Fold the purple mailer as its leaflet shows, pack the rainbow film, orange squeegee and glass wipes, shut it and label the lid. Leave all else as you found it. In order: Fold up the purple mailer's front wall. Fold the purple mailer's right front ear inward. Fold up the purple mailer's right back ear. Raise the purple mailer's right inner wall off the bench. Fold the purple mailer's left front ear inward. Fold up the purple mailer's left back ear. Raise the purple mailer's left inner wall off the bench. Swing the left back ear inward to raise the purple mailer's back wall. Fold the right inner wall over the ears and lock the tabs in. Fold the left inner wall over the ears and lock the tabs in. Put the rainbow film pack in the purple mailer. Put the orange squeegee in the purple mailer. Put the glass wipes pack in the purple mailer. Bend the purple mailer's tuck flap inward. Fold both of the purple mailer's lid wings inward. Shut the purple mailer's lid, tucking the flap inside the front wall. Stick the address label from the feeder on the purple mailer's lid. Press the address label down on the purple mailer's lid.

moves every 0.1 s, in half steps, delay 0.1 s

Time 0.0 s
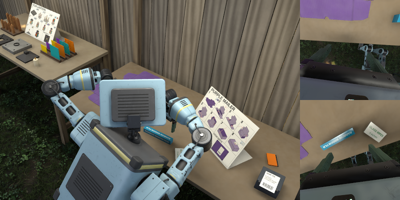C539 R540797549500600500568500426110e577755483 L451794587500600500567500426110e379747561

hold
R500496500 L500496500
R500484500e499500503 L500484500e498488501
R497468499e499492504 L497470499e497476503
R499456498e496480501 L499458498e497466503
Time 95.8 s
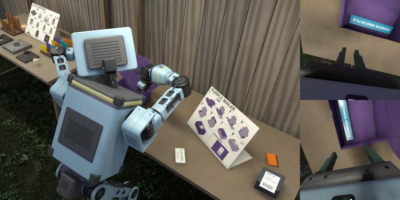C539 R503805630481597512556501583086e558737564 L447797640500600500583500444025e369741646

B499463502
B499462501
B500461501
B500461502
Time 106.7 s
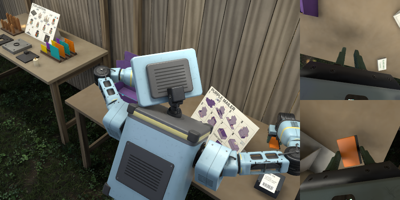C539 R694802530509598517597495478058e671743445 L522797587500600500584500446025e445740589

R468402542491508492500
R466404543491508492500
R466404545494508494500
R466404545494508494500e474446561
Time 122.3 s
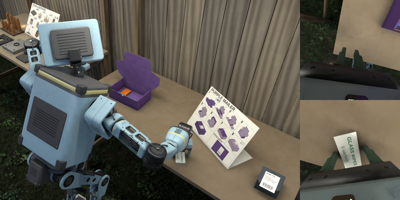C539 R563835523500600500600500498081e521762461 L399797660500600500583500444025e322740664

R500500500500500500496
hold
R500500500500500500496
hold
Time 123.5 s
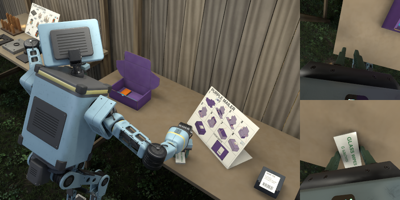C539 R563835523500600500600500498057e521762461 L399797660500600500583500444025e322740664

R500500500500500500496
hold
R500496500500500500496
R500482500
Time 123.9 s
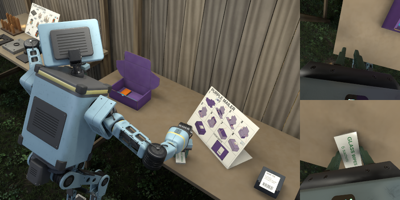C539 R563835523500600500600500498055e521762461 L399797660500600500583500444025e322740664

R500464500
R500446500e491510492
R498438501
R498448501
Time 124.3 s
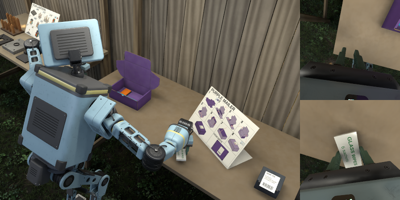C539 R563826523500600500600500498055e520763460 L399797660500600500583500444025e322740664

R500466500
R500484500
R500494500
hold
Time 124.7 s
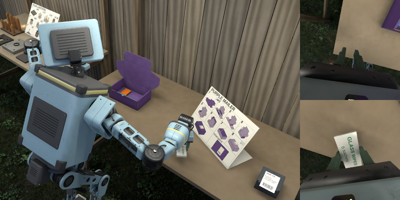C539 R562819523500600500600500498055e519763460 L399797660500600500583500444025e322740664

hold
R501452502500492500500
R497406505500484500500e506500506
R488404521500480500500
R478428541500480500500
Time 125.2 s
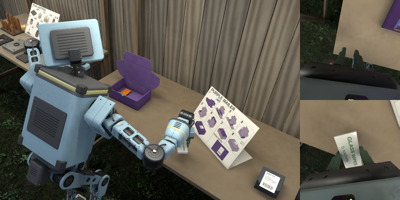C539 R562809524500600500600500503055e520763460 L399797660500600500583500444025e322740664

R464460569498480501500
R452484590498482501500
R445498600500482500500
R444502603502480499500
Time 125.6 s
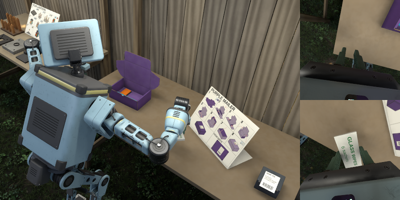C539 R555799538500600499598500518055e527758468 L399797660500600500583500444025e322740664

R444502603501480502500
R444500603501482502500
R444500605500482500500
R444500603500480500500
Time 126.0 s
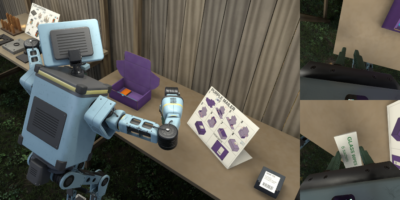C539 R543799560500600499595500532055e537750484 L399797660500600500583500444025e322740664

R444500603503480501500
R444500603503482501500e519472608
R445500602500482500500e511468614
R445498602500480500500
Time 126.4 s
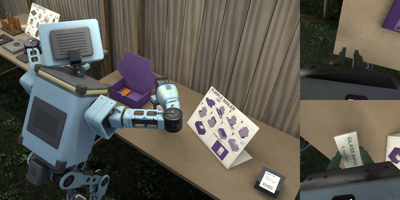C539 R530799583500600499589501546055e543743508 L399797660500600500583500444025e322740664

R444500603502480499500
R444502603502482499500
R446500604503482501500e476488613
R445500602501480502500e469490609
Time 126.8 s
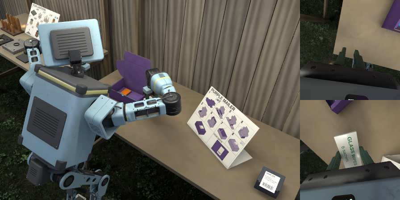C539 R518799606500600499581500558055e542739534 L399797660500600500583500444025e322740664

R445500602500480500500e460492608
R444500603502482499500
R444500603502482499500
R445500602502480499500
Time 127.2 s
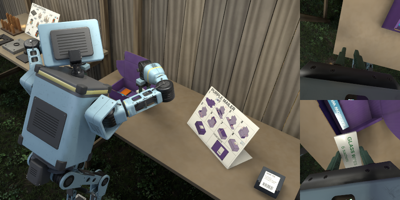C539 R506799629500600499572501569055e533738558 L399797660500600500583500444025e322740664

R449510595502480499500e435508589
R456522584502482499500
R473548559500486500500
R491572537500488500500
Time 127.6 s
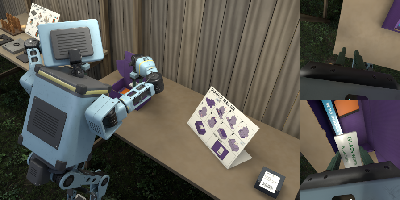C539 R494802649500600499561501579055e519740577 L399797660500600500583500444025e322740664

R506584523
R511586515502498499500e489546512
R509584509e491542509
R504576507e491540505
